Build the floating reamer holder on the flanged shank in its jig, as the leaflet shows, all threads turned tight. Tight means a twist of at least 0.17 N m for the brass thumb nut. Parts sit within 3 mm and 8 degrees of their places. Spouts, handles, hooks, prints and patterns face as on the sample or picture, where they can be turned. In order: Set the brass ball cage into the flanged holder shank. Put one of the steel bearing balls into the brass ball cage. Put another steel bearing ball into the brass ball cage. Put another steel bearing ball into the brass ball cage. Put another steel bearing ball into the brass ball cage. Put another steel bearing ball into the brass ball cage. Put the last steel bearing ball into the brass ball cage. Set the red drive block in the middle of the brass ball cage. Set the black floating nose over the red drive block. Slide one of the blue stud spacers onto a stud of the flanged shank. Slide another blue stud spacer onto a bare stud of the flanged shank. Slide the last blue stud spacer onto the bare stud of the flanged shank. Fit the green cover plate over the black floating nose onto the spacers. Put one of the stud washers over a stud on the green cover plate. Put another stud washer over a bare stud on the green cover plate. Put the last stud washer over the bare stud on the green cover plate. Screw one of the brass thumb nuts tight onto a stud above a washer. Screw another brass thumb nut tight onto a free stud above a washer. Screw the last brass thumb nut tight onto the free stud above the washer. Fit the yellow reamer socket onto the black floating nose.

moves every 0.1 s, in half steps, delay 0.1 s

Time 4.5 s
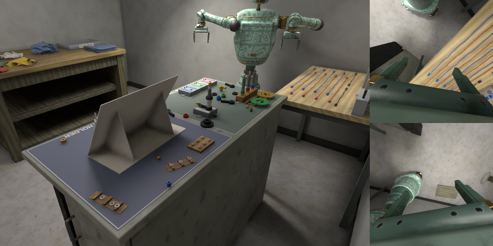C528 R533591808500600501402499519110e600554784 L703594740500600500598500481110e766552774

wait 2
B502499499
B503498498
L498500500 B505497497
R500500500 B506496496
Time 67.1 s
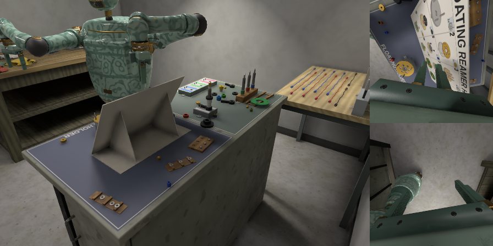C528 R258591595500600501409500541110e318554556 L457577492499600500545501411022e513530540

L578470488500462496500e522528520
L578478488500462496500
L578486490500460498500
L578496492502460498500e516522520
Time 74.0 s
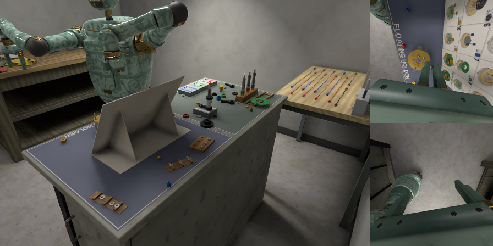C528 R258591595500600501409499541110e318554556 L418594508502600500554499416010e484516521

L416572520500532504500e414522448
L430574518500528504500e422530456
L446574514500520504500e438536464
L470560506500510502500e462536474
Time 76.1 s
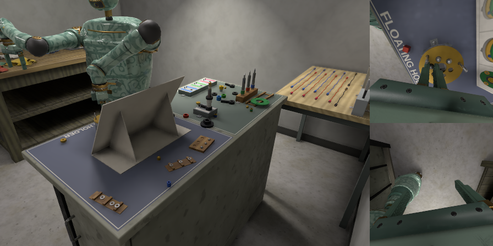C528 R258591595500600501409499541110e318554556 L401627512500600500535500406010e462532507

L500502500500500500510
L500502500500500500508
hold
hold
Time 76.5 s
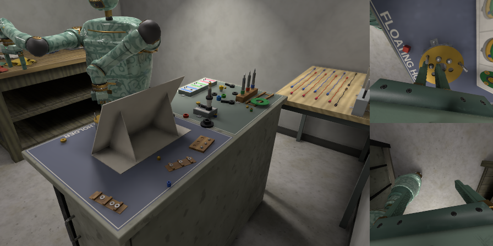C528 R258591595500600501409499541110e318554556 L401627512500600500535500406018e462532507

L500494500
L500484500
L500464500e514486506
L502440502
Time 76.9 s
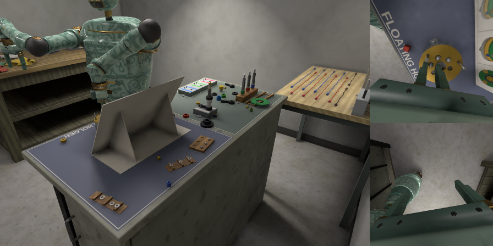C528 R258591595500600501409499541110e318554556 L401623512500600500535500406018e463530507

L514424498500494500500
L534416492500486500500
L554418488500476498500e570464538
L572428482502468498500e582476544
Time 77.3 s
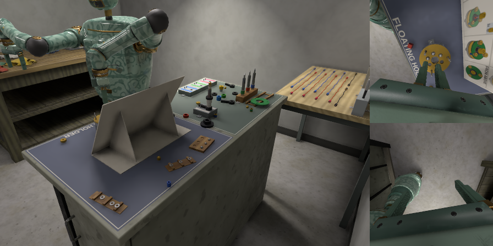C528 R258592595500600501409500541110e318554556 L408605510500600500544500410018e474521514

L580438478502464500500e584484548
L578444474500462500500e578490548
L576448472500462498500e568496546
L572450470500462498500e560502544
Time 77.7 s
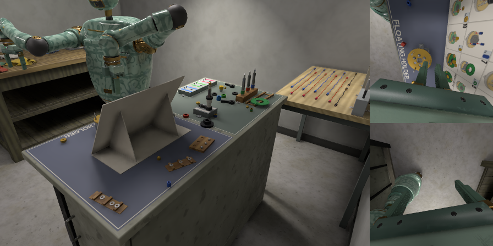C528 R258591595500600501409500541110e318554556 L424593504499600500567501425018e492519524

L570454466500462498500e550504540
L570456464500462498500e542504536
L570458464500462498500e534506532
L568460464500462498500e528506528
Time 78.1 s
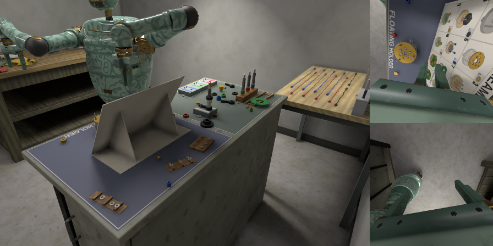C528 R258591595500600501409500541110e318554556 L439583497499600500585501447018e502520532

L566464464502462498500e522504524
L566466462500462498500e518502520
L566468460500460496500e514500516
L566472460500460498500
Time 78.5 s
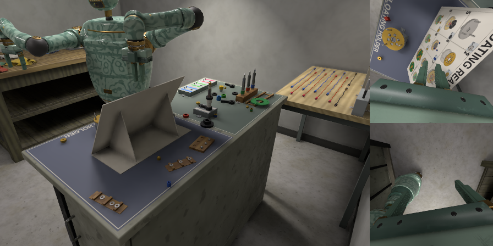C528 R258591595500600501409499541110e318554556 L453576488499600500596501473018e507522537

L566478460500462498500
L566484460500462498500
L566490462500462498500
L564496464500462498500
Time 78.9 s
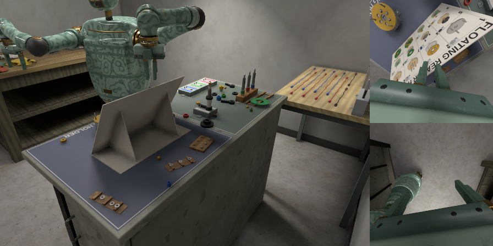C528 R258591595500600501409500541110e318554556 L467572480499600501600501501018e508521539

L564506466498462498500e504510498
L562518468498462496500e506516496
L562530470500462498500e506520494
L560538474500462498500
